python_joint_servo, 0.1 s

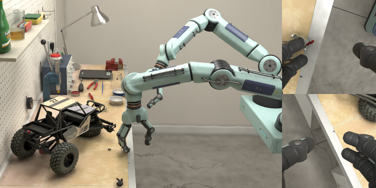R joints 21 48 42 97 131 -31 -99, 734 -51 137, 43 45 -79, 86 -48 19, 45, tips 0 -35 177, 15 32 178, -15 33 178. L joints -5 71 -10 35 -39 96 -4, 777 208 42, -9 -1 -100, -93 -35 9, 78, tips 0 51 176, 15 -50 178, -15 -49 178. Torso joints 574. Camera 874 1725 860, -7 -93 -36, -100 5 4
right.servo_j([0.364, 0.831, 0.738, 1.684, 2.280, -0.549, -1.731])
right.gripper.move(0.045)
right.move_thumb(0.000, -0.035, 0.177)
right.move_index(0.015, 0.032, 0.178)
right.move_middle(-0.015, 0.033, 0.178)
left.servo_j([-0.083, 1.244, -0.172, 0.615, -0.680, 1.669, -0.068])
left.gripper.move(0.078)
left.move_thumb(0.000, 0.051, 0.176)
left.move_index(0.015, -0.050, 0.178)
left.move_middle(-0.015, -0.049, 0.178)
torso.move(0.574)

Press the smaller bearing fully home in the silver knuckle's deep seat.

right.servo_j([0.365, 0.833, 0.739, 1.683, 2.281, -0.551, -1.732])
right.move_index(0.015, 0.033, 0.178)
left.servo_j([-0.082, 1.248, -0.171, 0.617, -0.677, 1.658, -0.064])
left.move_thumb(0.000, 0.051, 0.177)
left.move_middle(-0.015, -0.049, 0.179)
